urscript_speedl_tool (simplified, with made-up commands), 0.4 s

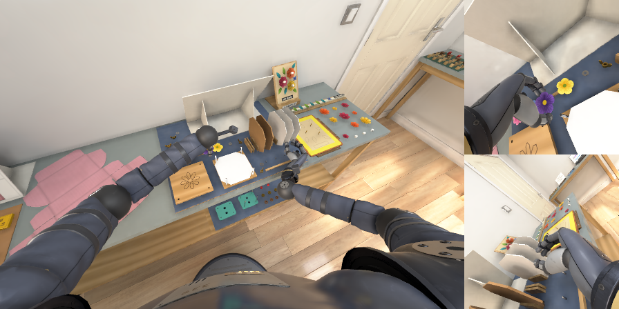R 260 581 492, -25 0 97, 97 0 25, 13, tips 15 33 125, 24 61 126, 6 61 125, -10 40 66, -21 39 59. L -109 593 475, -1 100 2, 39 3 -92, 49, tips 15 -13 124, 24 -77 125, 6 -77 126, -10 -40 64, -22 -39 58. Base. Head -8 53. Camera 679, 0 80 60, 100 0 0

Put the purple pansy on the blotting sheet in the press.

right: speedl(in_tool([0.000, 0.000, 0.000, 0.00, 0.00, 0.00]), a=5)
right: rq_move(221)
right: set_thumb([0.000, 0.000, 0.000])
right: set_index([0.000, 0.000, 0.000])
right: set_middle([0.000, 0.000, 0.000])
right: set_ring([0.000, 0.000, 0.000])
right: set_little([0.000, 0.000, 0.000])
left: speedl(in_tool([0.094, 0.184, -0.020, 0.01, 0.01, 0.00]), a=5)
left: rq_move(133)
left: set_thumb([0.000, 0.000, 0.000])
left: set_index([0.000, 0.000, 0.000])
left: set_middle([0.000, 0.000, 0.000])
left: set_ring([0.000, 0.000, 0.000])
left: set_little([0.000, 0.000, 0.000])
set_base([0.000, 0.000, 0.000])
set_head([0.00, 0.00])
